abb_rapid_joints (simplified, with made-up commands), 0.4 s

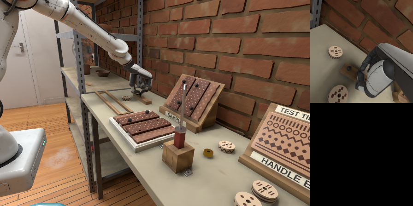R joints -28 19 100 -35 29 31, 670 296 33, 4 0 -100, 98 18 4, 0, tips 24 51 154, 26 80 156, 9 62 99, -14 57 89, -30 56 80. Torso joints 392. Base. Camera 362 -615 324, 38 86 -34, 92 -39 5
MoveAbsJ [-27.9,19.3,99.6,-34.6,29.3,31.0], v10, fine, tool0;
g_MoveTo 0.0;
Set_thumb [24.4,51.1,153.8];
Set_index [26.2,79.7,156.0];
Set_middle [9.2,61.7,99.0];
Set_ring [-14.2,56.9,88.7];
Set_little [-30.1,56.3,80.1];
Set_torso [392.4];
Set_base [0.0,0.0,0.0];

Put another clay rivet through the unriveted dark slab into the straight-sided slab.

MoveAbsJ [-23.7,13.3,102.4,-27.2,31.2,19.7], v150, fine, tool0;
g_MoveTo 0.1;
Set_thumb [25.2,55.1,153.0];
Set_index [26.7,76.8,154.7];
Set_middle [9.2,61.7,93.3];
Set_ring [-14.1,57.9,83.3];
Set_little [-30.0,57.6,75.8];
Set_base [0.1,0.0,0.0];
